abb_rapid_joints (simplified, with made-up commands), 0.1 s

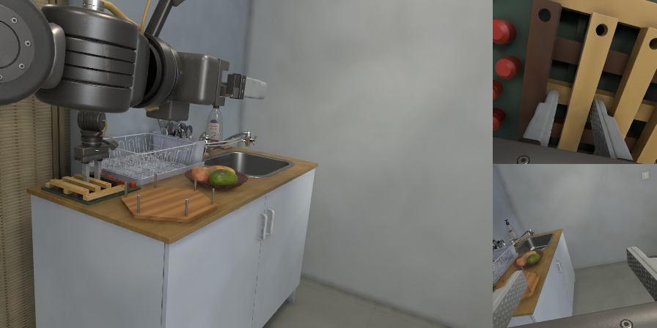R joints 97 70 -107 111 5 18 -93, 588 -253 1287, 52 85 -8, 85 -52 0, 110. L joints 79 97 -122 109 -48 -11 -117, 219 599 888, 0 0 -100, -57 -82 0, 36. Torso joints 858. Base. Camera 569 -764 1311, 13 96 -24, 99 -11 9
T_ROB_R: MoveAbsJ [97.2,69.8,-106.8,110.9,4.7,17.6,-92.6], v10, fine, tool0;
T_ROB_R: g_MoveTo 110.0;
T_ROB_L: MoveAbsJ [78.7,96.5,-122.1,108.9,-48.0,-11.5,-117.5], v10, fine, tool0;
T_ROB_L: g_MoveTo 35.9;
Set_torso [857.8];
Set_base [0.0,0.0,0.0];

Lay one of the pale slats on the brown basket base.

T_ROB_R: MoveAbsJ [97.3,69.9,-106.8,110.9,4.7,17.8,-92.6], v30, fine, tool0;
T_ROB_L: MoveAbsJ [78.9,96.7,-121.4,110.5,-49.0,-12.4,-116.2], v80, fine, tool0;
T_ROB_L: g_MoveTo 36.0;
